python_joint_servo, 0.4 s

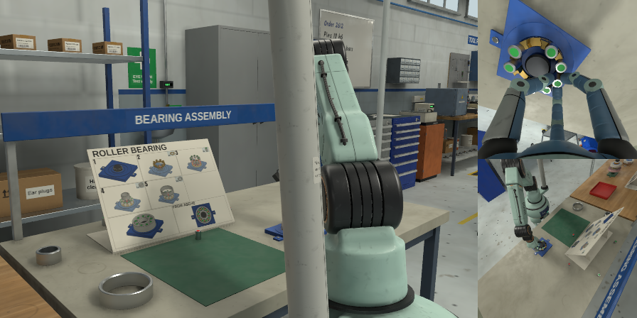R joints 44 40 85 6 50 43, 400 -400 932, 0 0 -100, -1 -100 0, 13, tips 0 -14 147, 13 7 147, -13 7 147. Torso joints 294. Base. Camera -395 631 1327, 72 -68 -17, -69 -73 1
arm.servo_j([0.770, 0.705, 1.490, 0.105, 0.867, 0.742])
arm.gripper.move(0.013)
arm.move_thumb(0.000, -0.014, 0.147)
arm.move_index(0.013, 0.007, 0.147)
arm.move_middle(-0.013, 0.007, 0.147)
torso.move(0.294)
base.move(0.000, 0.000, 0.000)

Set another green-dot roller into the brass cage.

arm.servo_j([0.770, 0.712, 1.490, 0.106, 0.860, 0.742])
arm.gripper.move(0.000)
arm.move_thumb(0.000, -0.012, 0.146)
arm.move_index(0.010, 0.005, 0.146)
arm.move_middle(-0.011, 0.006, 0.146)
